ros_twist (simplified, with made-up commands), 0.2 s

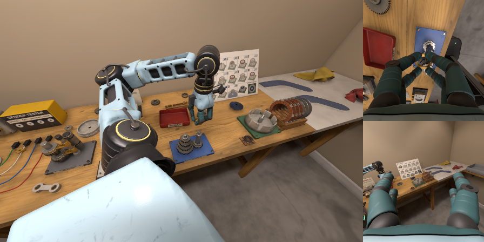R 335 -338 1349, 67 74 -7, 73 -68 -9, 112, tips 19 -66 131, 19 66 131, -19 66 131, -19 -66 131. L 331 329 1052, 1 1 -100, -10 -99 -1, 5, tips 20 10 130, 19 -11 131, -19 -11 131, -19 13 131. Base. Head 59 46. Camera 94 69 1395, 36 60 -72, 86 -51 0

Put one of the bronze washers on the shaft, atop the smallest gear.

right_twist: {linear: {x: -0.001, y: -0.002, z: 0.000}, angular: {x: 0.00, y: 0.00, z: 0.00}}
right_gripper: {position: 0.112}
right_thumb: {thumb_x: 0.000, thumb_y: 0.000, thumb_z: 0.000}
right_index: {index_x: 0.000, index_y: 0.000, index_z: 0.000}
right_middle: {middle_x: 0.000, middle_y: 0.000, middle_z: 0.000}
right_ring: {ring_x: 0.000, ring_y: 0.000, ring_z: 0.000}
left_twist: {linear: {x: -0.009, y: -0.048, z: -0.070}, angular: {x: 0.01, y: 0.03, z: -0.35}}
left_gripper: {position: 0.000}
left_thumb: {thumb_x: 0.000, thumb_y: 0.000, thumb_z: 0.000}
left_index: {index_x: 0.000, index_y: 0.000, index_z: 0.000}
left_middle: {middle_x: 0.000, middle_y: 0.000, middle_z: 0.000}
left_ring: {ring_x: 0.000, ring_y: 0.000, ring_z: 0.000}
cmd_vel: {linear: {x: 0.000, y: 0.000}, angular: {z: 0.00}}
head: {pan: 0.00, tilt: 0.00}
